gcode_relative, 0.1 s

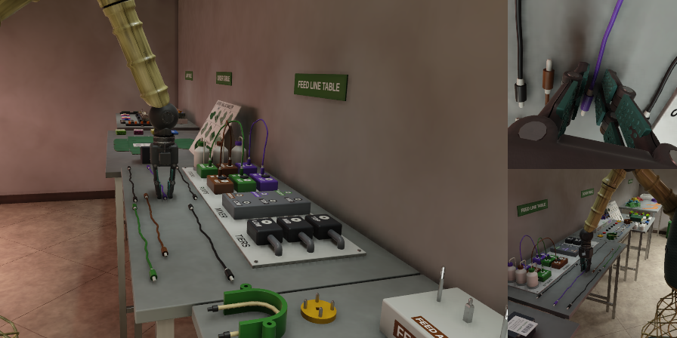R 665 -95 18, 0 0 -100, 96 -29 0, 21. Camera 215 -1279 378, 54 82 -22, 84 -54 4

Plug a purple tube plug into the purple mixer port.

G91 G1 X0.3 Y-0.4 Z0.5 A0.0 B0.0 C0.2 S10.6
